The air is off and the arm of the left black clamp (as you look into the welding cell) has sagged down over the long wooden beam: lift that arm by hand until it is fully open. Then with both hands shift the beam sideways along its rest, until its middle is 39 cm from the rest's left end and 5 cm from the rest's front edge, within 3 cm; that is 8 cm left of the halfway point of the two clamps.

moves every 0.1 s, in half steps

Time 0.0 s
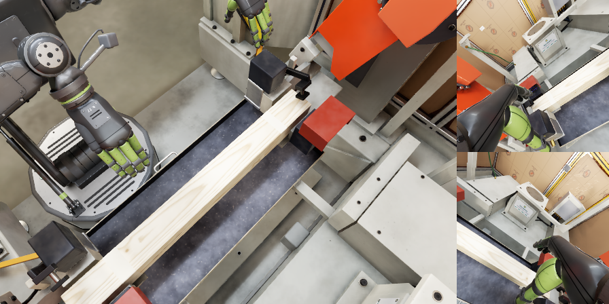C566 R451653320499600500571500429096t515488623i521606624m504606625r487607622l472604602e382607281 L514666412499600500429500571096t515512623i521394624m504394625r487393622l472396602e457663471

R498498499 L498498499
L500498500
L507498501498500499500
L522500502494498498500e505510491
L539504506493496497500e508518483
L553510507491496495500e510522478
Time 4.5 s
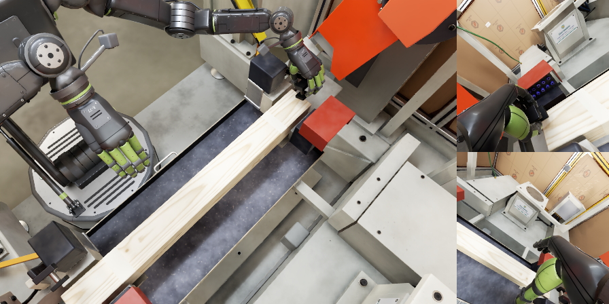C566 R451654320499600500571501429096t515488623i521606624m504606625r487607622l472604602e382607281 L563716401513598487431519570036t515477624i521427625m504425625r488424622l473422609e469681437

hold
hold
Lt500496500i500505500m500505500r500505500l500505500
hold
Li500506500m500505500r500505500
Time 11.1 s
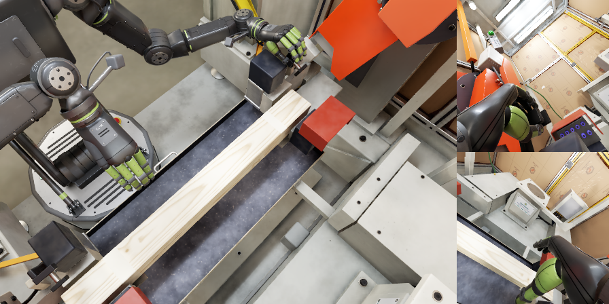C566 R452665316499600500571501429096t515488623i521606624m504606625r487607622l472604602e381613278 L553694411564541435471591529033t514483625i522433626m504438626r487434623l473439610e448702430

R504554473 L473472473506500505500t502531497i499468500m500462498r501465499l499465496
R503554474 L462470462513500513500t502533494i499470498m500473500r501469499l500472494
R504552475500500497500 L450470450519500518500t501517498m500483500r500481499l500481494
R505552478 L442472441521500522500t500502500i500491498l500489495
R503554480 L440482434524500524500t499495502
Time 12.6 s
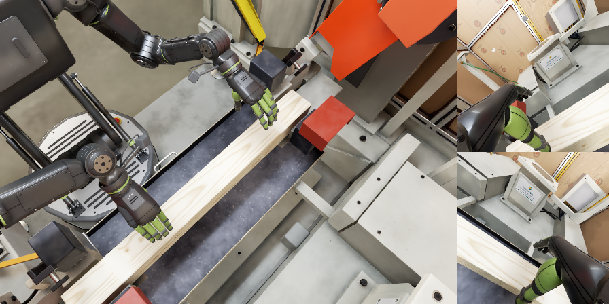C566 R456711298500600500571500429096t515488623i521606624m504606625r487607622l472604602e379639273 L520705366522595478433531567096t515512623i521394624m504394625r488393621l472396602e442705428

R499552492 L477556446524500524500
R501546493 L477560448521500522500e513500452
R501540493 L479562453521500519500
R499534494 L482558462516500515500
R498526496 L484546475510500510500
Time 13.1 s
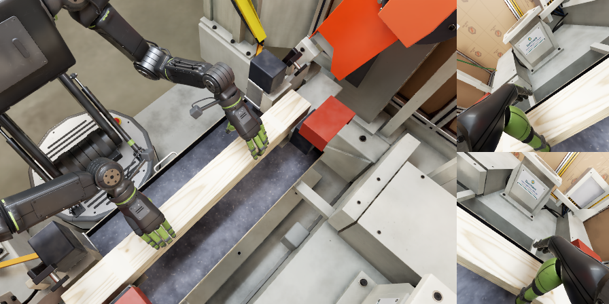C566 R457723296500600500571500429096t515488623i521606624m504606625r487607622l472604602e380646274 L514721354502600498430503571096t515512623i521394624m504394625r488393621l472396602e445705417

R498512499 L490526487505500504500
R499502502
hold
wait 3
R498496499
hold
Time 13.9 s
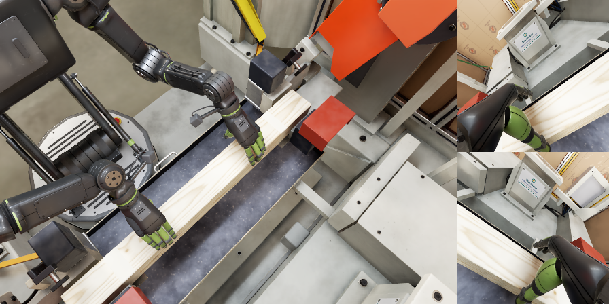C566 R457725296500600500571500429096t515488623i521606624m504606625r487607622l472604602e380647274 L513725352500600500430500571096t515512623i521394624m504394625r488393621l472396602e445705415

hold
R497496500
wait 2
R500514497 L500512500
R502530494 L501528498
R502540497 L500538497
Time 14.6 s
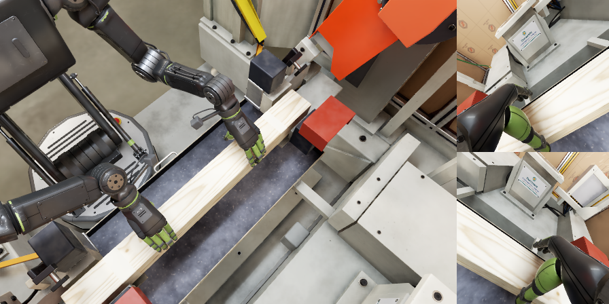C566 R457729295500600500571500429096t515488623i521606624m504606625r487607622l472604602e380649275 L514729352500600500430500571096t515512623i521394624m504394625r488393621l472396602e444705416

R500538500 L498540499
R497536500 L497536500500500500500
R498528499500502497500 L499528502
R499516502 L499514502
hold
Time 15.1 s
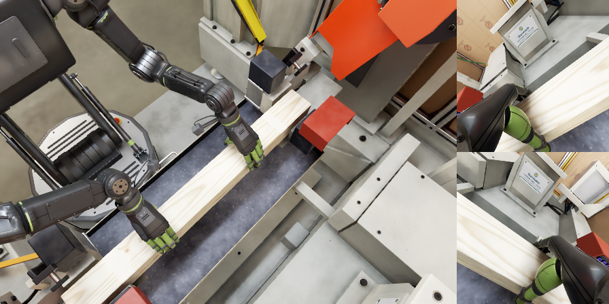C566 R457737295501600500570499429096t515488623i521606624m504606625r487607622l472604602e381655277 L513737352500600500430500571096t515512623i521394624m504394625r488393621l472396602e441707416

L498496499
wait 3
Rt500505501m500495500r500495500l500497502 Lt500495501i500509501m500506500r500506500l500504502
hold
Rm500495500r500495500l500497502 Lt500498501i500508501m500506501r500505500l500504502
Rt500506500m500495500r500495500l500496502 Lt500498501i500499500m500506500r500506500l500505503
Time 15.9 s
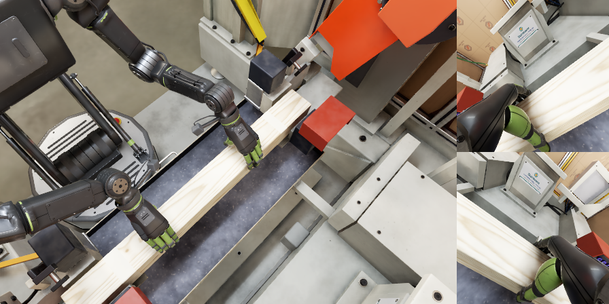C566 R457737295501600500570499429096t515492624i521607624m504602625r488602622l472602604e381655277 L513737352500600500430500571096t515512623i521401625m504399625r488399621l473402605e441707416

Rt500506500m500495500r500495500 Lm500505500r500506500l500506502
Rt500506500m500495500r500495500l500497502 Lm500505500r500506500l499501500
Rt500505501i500496501m500499500r500499500 Lt500491502i500506501m500501500r500501500
R497498500t500518502i500490503m500496500r500498500 Lt500479504i499512502m500503500r500503501l500501501
Rt501530501i500485504m500492501r500496501 Lt500468504i499517502m500507500r500505501
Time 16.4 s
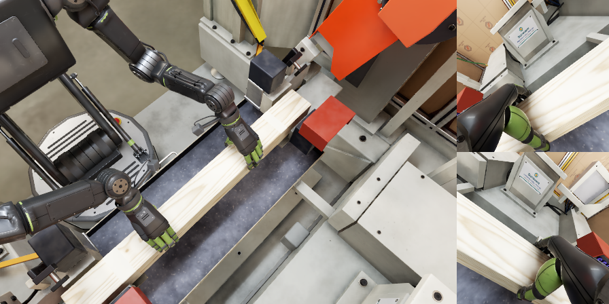C566 R457737295501600500570499429089t515497624i521603625m504599625r487599621l472598606e381655277 L514737352500600500430500571089t515507624i521403625m504403625r488403621l472404606e442706416

Rt501534499i500486503m500490500r500494501 Lt500469503i499517502m500509501r500506501l501503502
R502498504500500500500t501534499i499484504m500489500l500497501 L503498505t500469502i500519501m500511500l500502501
R511498512 L513498513l500503501
R524498524i500486503l500498501 L524498524l500502501
R534498537l500501500 L534498537t498470502
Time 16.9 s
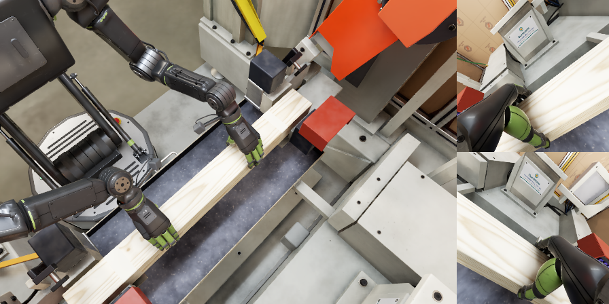C566 R459737297501600499570499429088t514498624i520603625m503598625r487598622l472596606e383655279 L515737354500600500430500572086t517505625i522404625m505403625r488403622l473404607e443706417

R541498545 L542496544
R546498552l500498501 L547496550
R545496549e538516548 L548496549t497471502l500503501
R542496547e528524545 L543496545
R536496539e519530541 L536494539
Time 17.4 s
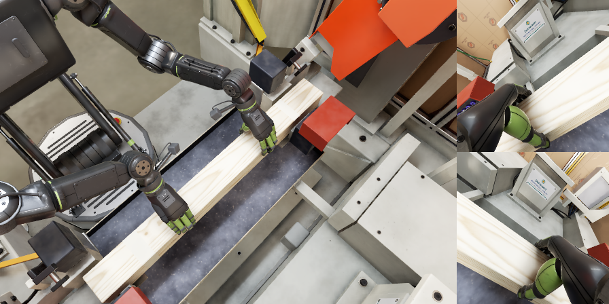C566 R470737308500600499570499429087t514498625i520602625m503598625r487598622l472597606e392659290 L526737365500600500430500572086t517505625i522404625m505404625r488403622l473405607e449702422

R526496531e511532534 L529494531
R518496522e506524525 L519494521t496471502l501504502
Re503512512
Ll501501500
Lt496471502l500504501
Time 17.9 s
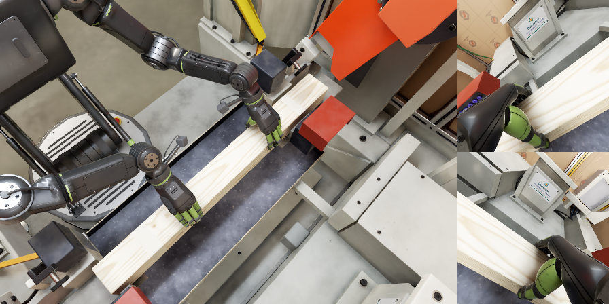C566 R474737312500600499571499429087t514498625i520602625m504598625r487598622l472597606e393663295 L530737369500600500430500571086t516505625i522404625m505404625r488404622l473405607e451701424

Rt503534499i500488503
R500494503t501517501i500494502m500495500r500498500l500499500 Lt498485502i499509501m500505500r500503500l500502501
R500492503t500499500i500499500m500499500r500499500l501500500e499506502 L500492503t500499500i500499500m500499500r500499500l500499500
R500490503t500498500i501500500m500502500r500502500l500502499e498508503 L500490503t500502500i500498500m500498500r500497500l500497499
R499488504t500497500i500502499m500505500r500505500l499504498 L500486503t500503499i500496500m500496500r500496500l500496498
R498478503t501494499m500509500r500506500l499507496 L499478502t499504499i500494500m500491500r500493500l499490495
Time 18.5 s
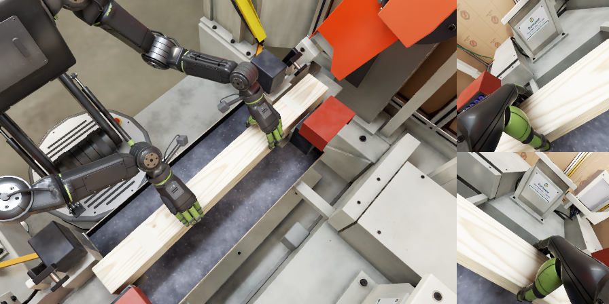C566 R475736313501600500571499429092t514495624i521604625m503600625r487600622l472598606e392664295 L531736369500600500430500571092t516508624i522401625m505401625r488401622l473404606e451700424

R497464500t501493499i500503499m500507500r500506500l500507496 L497464500t499504499r500494500l499492496
R496442499m500503500 L497442500i500495499r500494500
R492422504i501503499 L493420502m499499500l499498499
R482410513m501500500 L482408513e515490507
R469408529 L468406531i499500500
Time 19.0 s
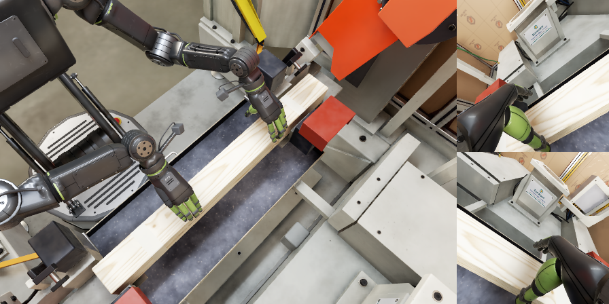C566 R473720314501600500570499429096t515488623i521606624m504606625r487606622l473602603e392656290 L529720371500600500430500571096t515512623i522394624m504394625r488393622l472396602e454698425

R458412540 L456412542
R450418547 L451416545
R451426545 L452426544
R459438539e502480497 L459438539
R472458526 L472458526
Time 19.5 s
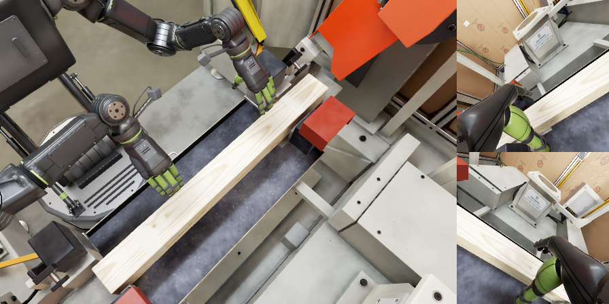C566 R462699325501600500570499429096t515488623i521606624m504606625r487606622l473602603e392647286 L518699382501600500430501571096t515512623i521394624m504394625r488393622l472395602e454696434

R487480510 L487480510
R496494502 L496494502
hold
hold
hold
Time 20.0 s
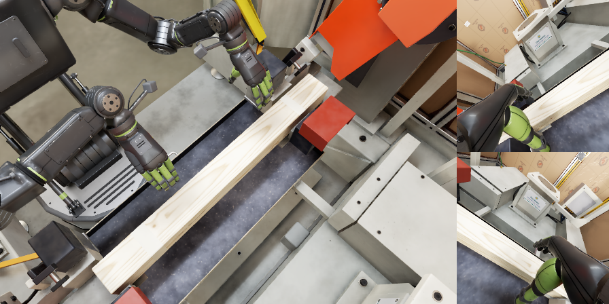C566 R460697327501600500570499429096t515488623i521606624m504606625r487606622l473602603e392646286 L517697384500600500430500571096t515512623i521394624m504394625r488393622l472395602e455696434

hold
hold
hold
hold
hold
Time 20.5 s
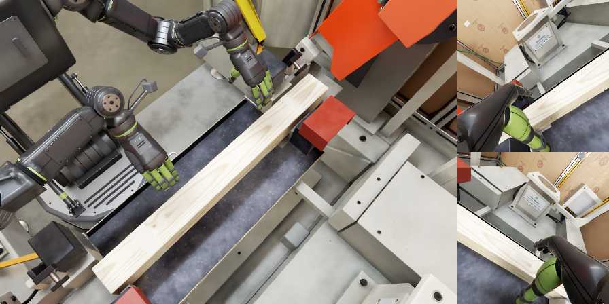C566 R460697327501600500570500429096t515488623i521606624m504606625r487606622l473602603e392646286 L517697384500600500430500571096t515512623i521394624m504394625r488393622l472395602e455696434

done
